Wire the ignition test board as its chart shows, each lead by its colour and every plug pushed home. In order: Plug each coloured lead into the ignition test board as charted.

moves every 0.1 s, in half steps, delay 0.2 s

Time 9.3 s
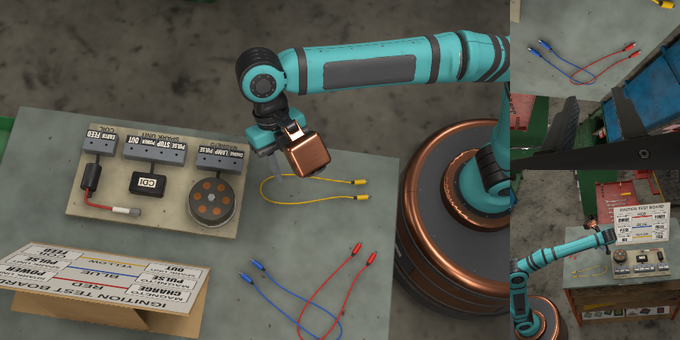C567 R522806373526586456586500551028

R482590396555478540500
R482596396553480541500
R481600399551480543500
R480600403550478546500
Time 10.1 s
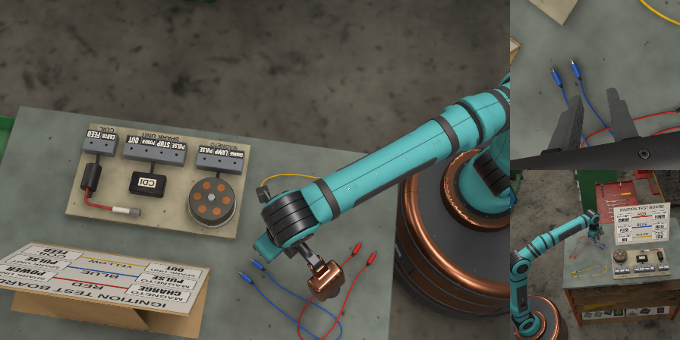C567 R516835343488598513573500569028

R493530479528486530500
R497514491
hold
hold
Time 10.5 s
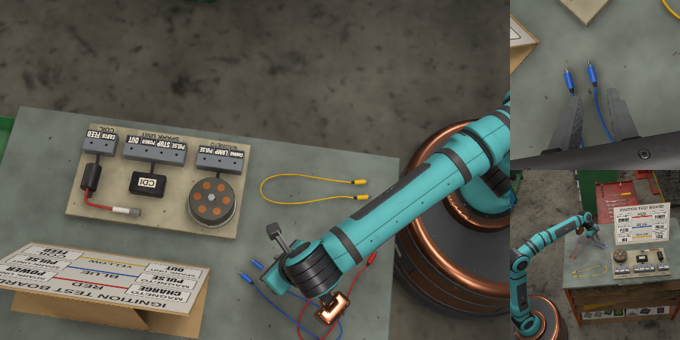C567 R514842339469591528567500575028

hold
hold
R498508505
R491522512500498500500
R480546522500496500500
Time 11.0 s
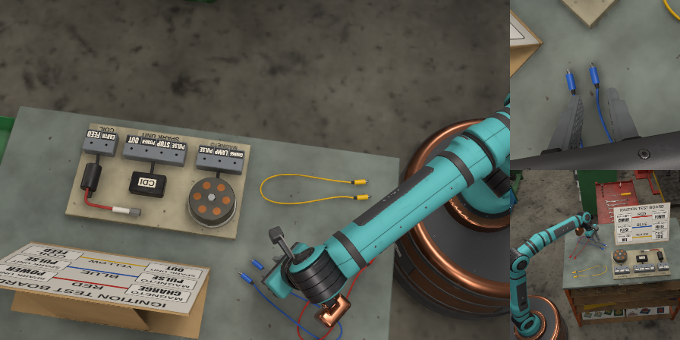C567 R514842338467590529566500575028

R471566527500494500500
R471574527
R476572523
R486556515
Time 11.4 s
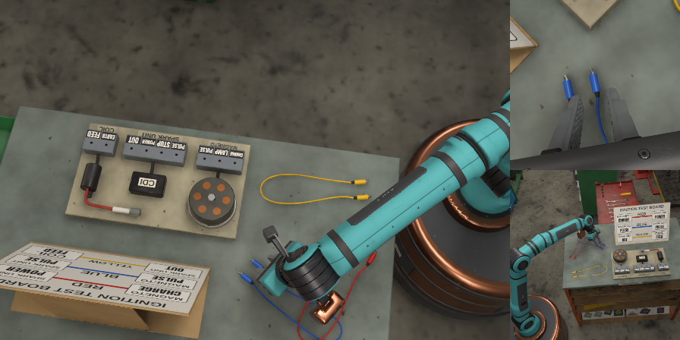C567 R510851342467590528564500577028

R493536509
R498522505498498501500
R499512504
hold
